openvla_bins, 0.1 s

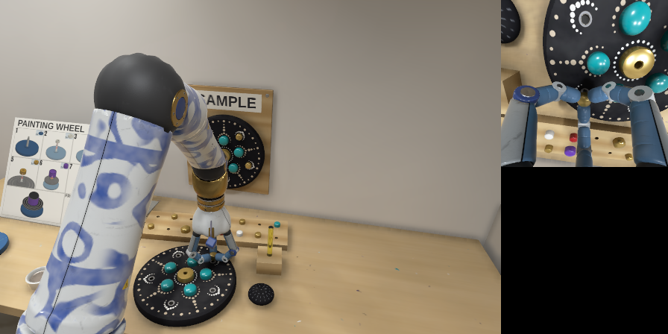R -89 218 784, -2 90 43, -91 -19 36, 13, tips 0 -15 131, 12 7 131, -14 7 132. Base. Camera 1377, 1 -90 -44

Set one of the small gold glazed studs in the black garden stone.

128 130 129 128 128 128 0 128 128 128 128 128 128 128 128 128 128 128 128
